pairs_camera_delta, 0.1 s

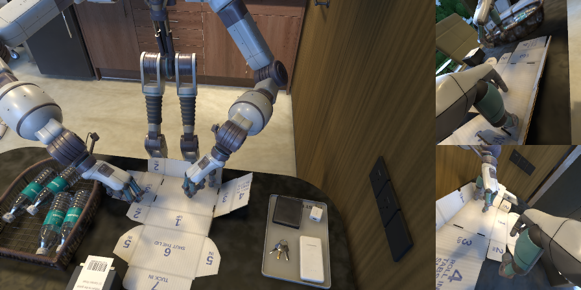R -300 179 1003, 13 75 65, 91 17 -38, 31, tips 24 22 135, 24 94 137, 8 54 93. L -65 161 1108, 0 71 70, 84 -38 39, 46, tips 21 -12 154, 21 -102 154, 8 -54 91. Base. Camera 910, 0 -72 -70

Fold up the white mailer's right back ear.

R: position x=+0 y=+32 z=+23 rotation rx=+0.1 ry=-0.7 rz=-0.5 thumb thumb_x=+0 thumb_y=+0 thumb_z=+0 index index_x=+0 index_y=+0 index_z=+0 middle middle_x=+0 middle_y=+0 middle_z=+0 | L: position x=+1 y=+11 z=+13 rotation rx=+0.2 ry=+0.0 rz=+0.0 grip=+1 thumb thumb_x=+0 thumb_y=+0 thumb_z=+0 index index_x=+0 index_y=-3 index_z=+0 middle middle_x=+0 middle_y=+0 middle_z=+0 | base forward=+0 left=+0 turn_left=+0.0
